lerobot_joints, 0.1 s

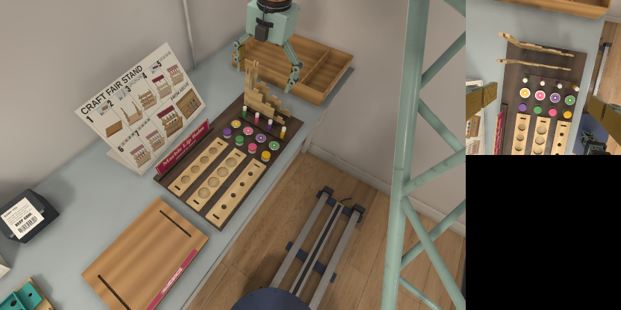R joints -43 38 94 0 48 42, 620 559 1037, 0 0 -100, 3 -100 0, 176. Torso joints 146. Base. Head 37 57. Camera 36 252 1562, 43 33 -84, 60 -80 0
{"j1.pos": -43.5, "j2.pos": 37.9, "j3.pos": 94.3, "j4.pos": 0.0, "j5.pos": 47.7, "j6.pos": 41.7, "grip.pos": 100, "t1.pos": 146.0, "forward.pos": 0.0, "left.pos": 0.0, "turn_left.pos": 0.0, "pan.pos": 37.0, "tilt.pos": 57.0}

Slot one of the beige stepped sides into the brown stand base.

{"j1.pos": -43.3, "j2.pos": 38.2, "j3.pos": 93.8, "j4.pos": 0.0, "j5.pos": 48.0, "j6.pos": 34.2, "grip.pos": 100, "t1.pos": 146.0, "forward.pos": 0.0, "left.pos": 0.0, "turn_left.pos": 0.0, "pan.pos": 37.0, "tilt.pos": 57.0}
